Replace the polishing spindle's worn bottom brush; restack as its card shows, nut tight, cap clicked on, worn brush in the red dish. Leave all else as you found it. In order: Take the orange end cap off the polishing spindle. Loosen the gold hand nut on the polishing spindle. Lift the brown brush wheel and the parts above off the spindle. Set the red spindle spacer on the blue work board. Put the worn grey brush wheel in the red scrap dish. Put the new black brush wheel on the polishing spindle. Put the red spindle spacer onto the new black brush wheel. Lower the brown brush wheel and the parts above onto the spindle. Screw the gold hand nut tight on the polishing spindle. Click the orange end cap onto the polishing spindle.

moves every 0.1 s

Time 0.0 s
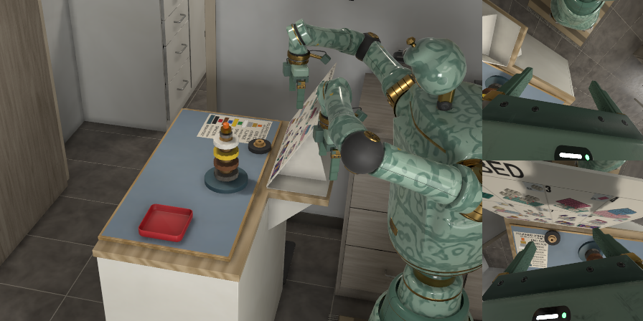C534 R552753719500600499512499401110e611724754 L567752624499600500512500401110e573697551

R500501500 L501501500
R500499500 L501499500e504490502
R501493500e500491500 L501493500e510477502
R502485500e500485499 L502485500e514467502
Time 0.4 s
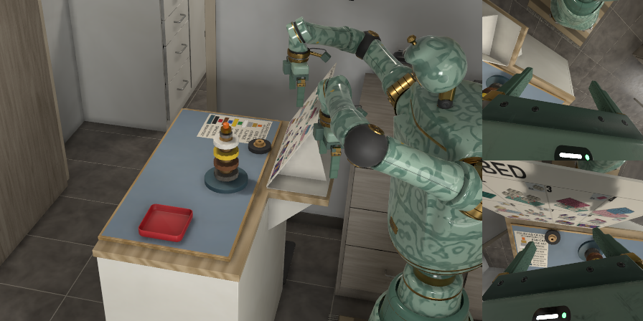C534 R552750719500600499512499401110e611723754 L567750624499600500512500401110e575693552

R502478500500500501500e499481499 L502478500500500501500e515464502
R501478500e499480499 L501477500e514466502
R501483500e499481499 L500483499e510473502
R500484500e499481499 L500485499e508476501
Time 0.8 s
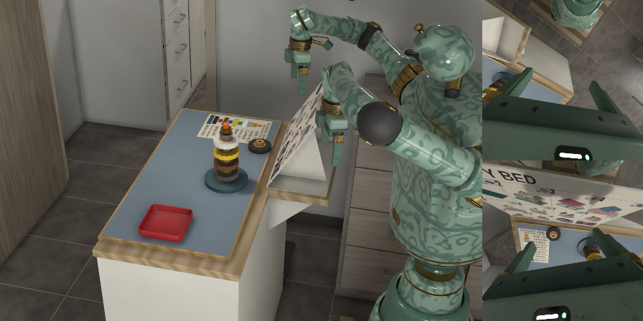C534 R553741719500600499512499401110e611715754 L568741624499600500512500401110e580680553

R499483500e499479499 L500483500e508475502
R500481500e498478499 L501480500e509473502
R501481500e499479499 L501481499e508474502
R500482500e499479499 L500481499e507475501
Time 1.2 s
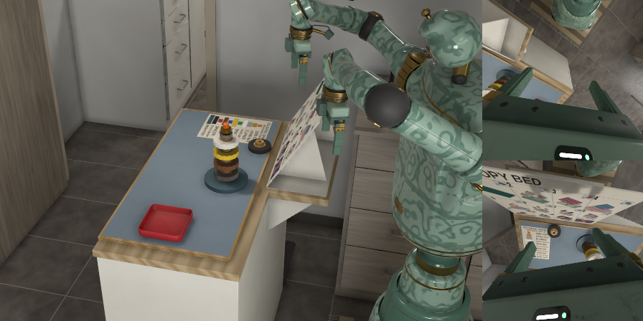C534 R552732719500600499512499401110e611706753 L568732624499600500512500401110e583669554

R500482500501500500500e499478499 L499481500e507475502
R500482500e498478498 L499482500e507475502
R500484500e498480499 L500484500e506476502
R500489500e500482499 L501489500e504480502
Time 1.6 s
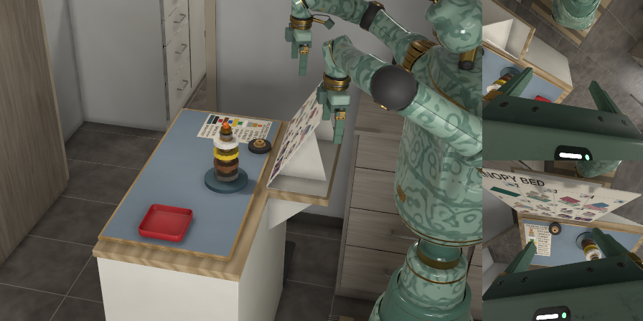C534 R552724718500600499512500401110e611698753 L567723624499600500512500401110e585659555

R499496500 L500495500e503488501
L500500499500500499500e502495500
hold
hold
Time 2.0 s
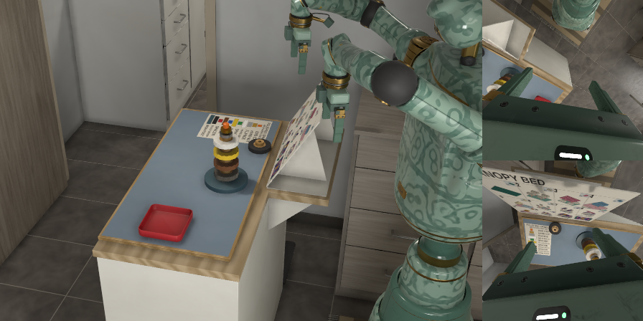C534 R552723719500600499512499401110e612695753 L567723624500600500512500401110e586657555

hold
hold
R501501500 B500502497
B500507492
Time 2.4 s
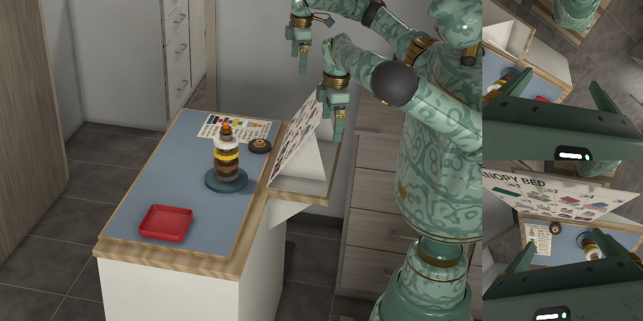C534 R553723719500600499512499401110e612695753 L567723624500600500512500401110e585657555

B500512485
B500517479
B501522472
B501527466
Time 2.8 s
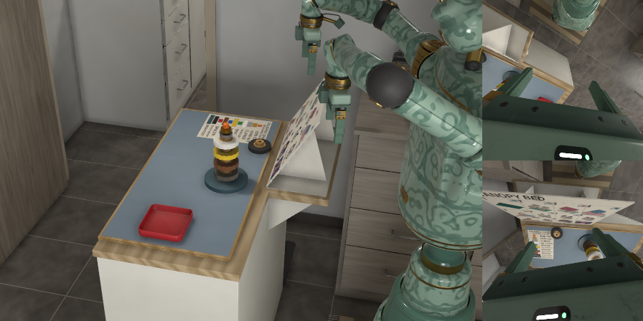C534 R561723718500600499505499400110e621695748 L569723622500600500505500400110e582657552

B501532460
B501536455
B502540450
B502544445
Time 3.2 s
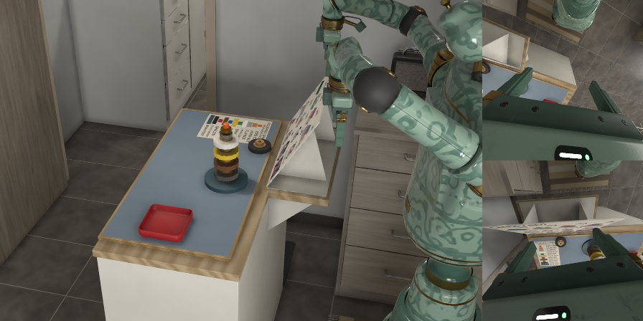C534 R577723713499600499490499400110e640695736 L571723617500600500490500400110e575657547

R499501499500500499500 B503549440
R500501499 B503552436
B503554432
B504557428
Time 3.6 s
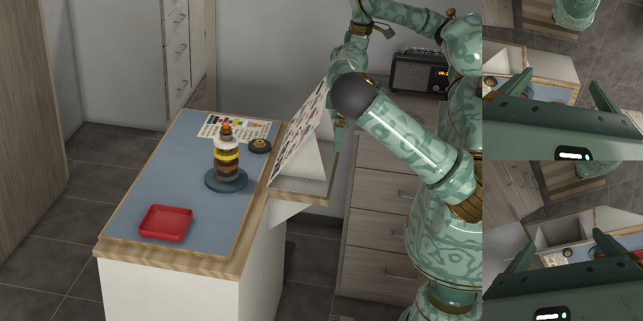C534 R597723703500600499471499404110e663695714 L572723611500600500471500404110e563657541

B504560425
B505562424
B505563422
B504563419
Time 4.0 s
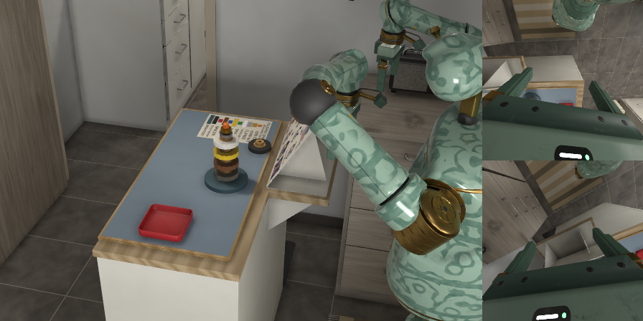C534 R618723687500600500449500414110e688696681 L572723602500600500449500414110e550655541

R507505506 B504564418
B504566417
R475506507 B505568417
B508566417
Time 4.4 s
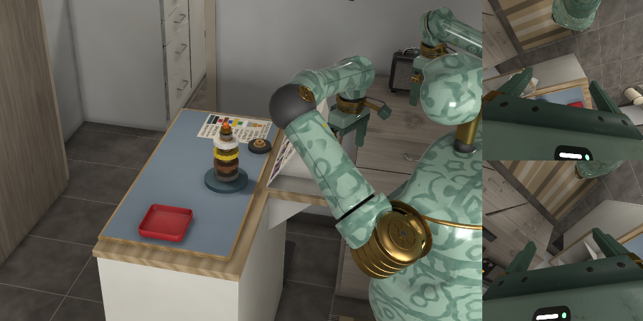C534 R635722663500600500429500429110e700695644 L569723592500600501429501429110e534658542

B507564419
R506505505 B505561421
B503560424
L496501503 B503559427
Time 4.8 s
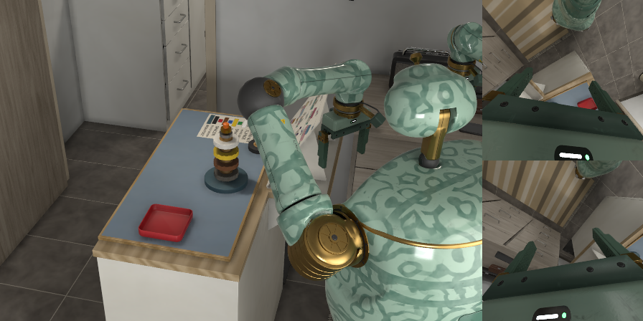C534 R649723639500600500414500448110e703695605 L568723586499600501414500448110e519658546

B503557430
B503554434
B503550437
B503545441
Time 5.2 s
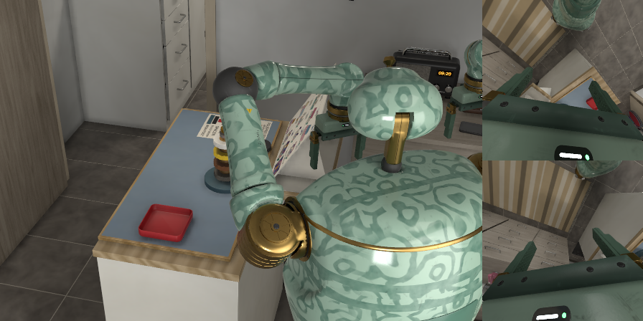C534 R656726622499600498406498467110e699695572 L567724586499600499406499467110e504657550

B502542446
R487489485 B501540452
R494494494 B501536457
B501531462
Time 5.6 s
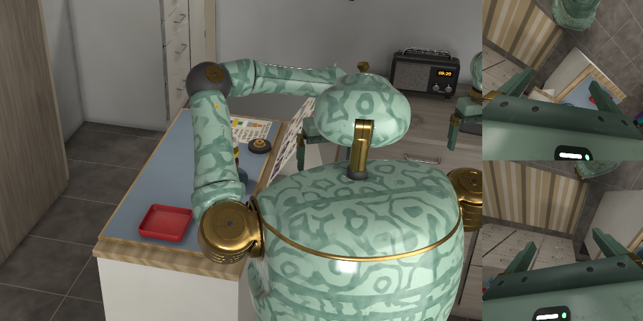C534 R652723601500600500402500480110e692695548 L558723579500600501402501480110e493656555

B501525468
B501520474
B500515481
R499499498 B500511487
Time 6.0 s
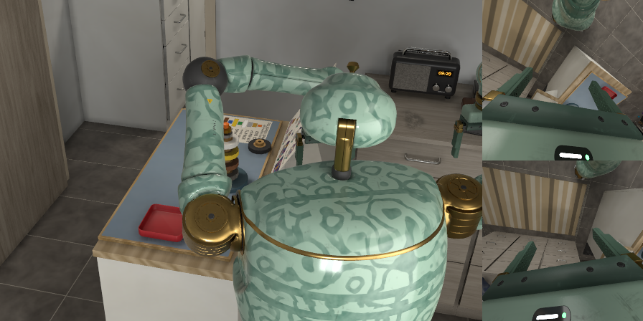C534 R652723593500600500401500487110e687695536 L557723578500600501401500488110e489656559

hold
B500502498
B500504498
B500509496
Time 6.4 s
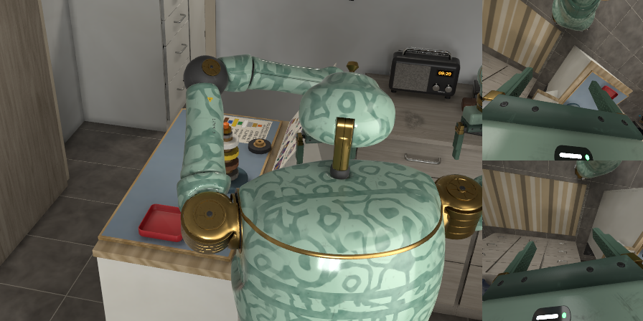C534 R652724592499600499401499489110e685695533 L557723578500600500401500489110e487656560

B499514494
B499518492
B500523489
B500527487
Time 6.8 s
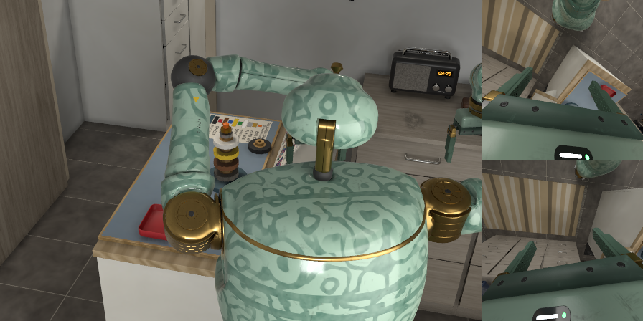C534 R646724589499600499400499491110e679695529 L551723577500600500400500491110e482656561

B499531486
B499534484
B499538482
B499542480
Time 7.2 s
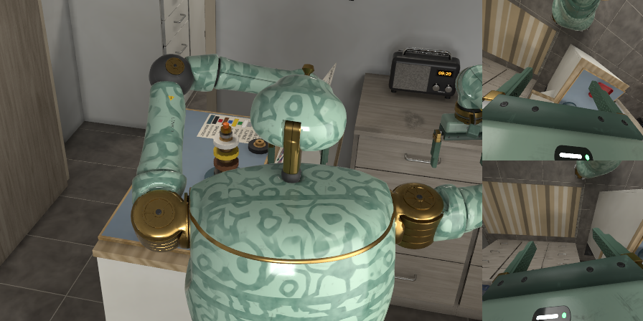C534 R635724582499600500400499496110e666695521 L540723575500600500400500496110e471656562

B499546479
B499549478
B499551476
B500554475
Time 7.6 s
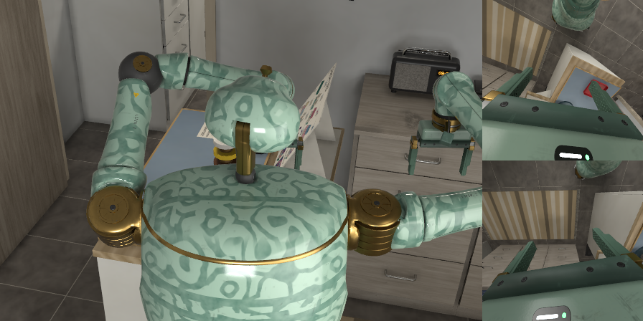C534 R620724573499600500400499504110e647695511 L524723573500600500400500504110e455656565

B500557474
B499559473
B499560472
B499562471
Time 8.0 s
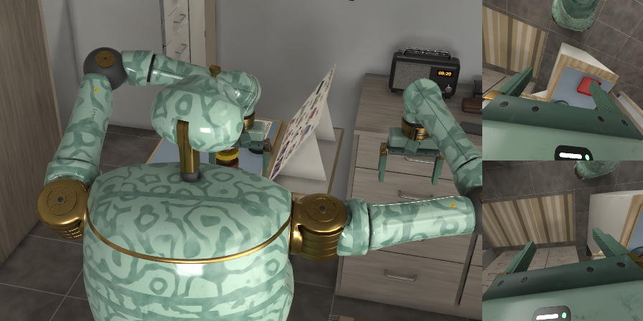C534 R600724564499600500401499512110e622695500 L504723572500600500401500512110e436656570

B499563470
B500564470
B500565470
B499565470
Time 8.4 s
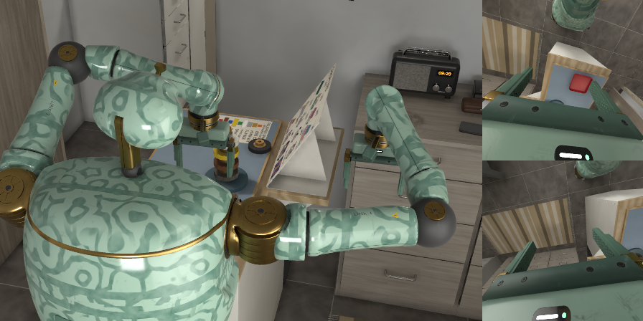C534 R578724557499600500402499521110e595695491 L484723573500600500402500521110e415656577

B499565470
B499565470
B500564470
B500564471
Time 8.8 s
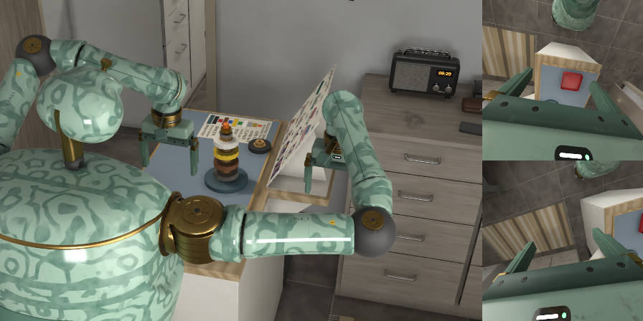C534 R556724551499600500405499530110e566695484 L463723576500600501405500530110e395656587

B499562471
B499560472
B499558473
B499556474
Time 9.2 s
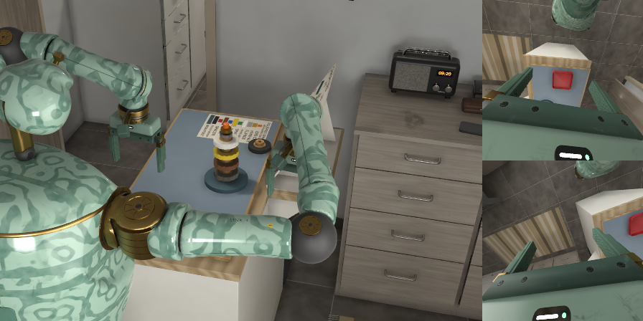C534 R535724547499600500407499538110e539695480 L445723580500600500407500538110e378656597

B499554475
B500551477
B500548478
B499545479
